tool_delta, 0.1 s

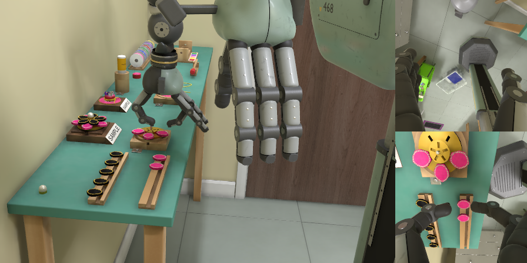R -69 410 997, -3 100 1, 100 3 0, 27, tips 0 -23 129, 23 103 129, 0 21 131, -23 103 129. L 56 177 462, 0 100 0, -24 0 97, 126, tips 0 76 145, 23 -74 147, 0 -74 147, -23 -74 147. Base. Camera 488, 2 39 92, 100 -4 0

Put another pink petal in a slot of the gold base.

R478500501500501550500t500500500i500500500m500499500r500501499 L500500500500500500500 B500500500
